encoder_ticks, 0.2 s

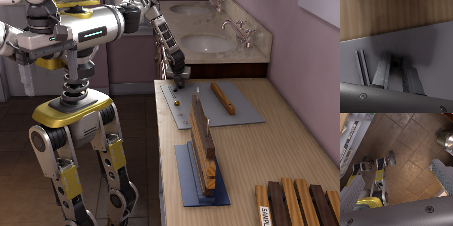R joints -7 123 29 111 -52 95 -147, 336 -322 437, 0 0 -100, 0 -100 0, 110. L joints 78 122 -140 103 -144 45 134, -6 635 26, -21 45 -87, 91 42 -1, 19. Torso joints 468. Base. Camera 1054 -799 778, -55 70 -46, 78 62 1
1970,3451,2376,3310,1458,3125,378,110,2941,3432,459,3218,413,2564,3574,19,468,0,0,2048

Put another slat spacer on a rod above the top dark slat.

1971,3451,2375,3310,1458,3125,378,110,2895,3463,526,3257,437,2581,3543,13,468,0,0,2048
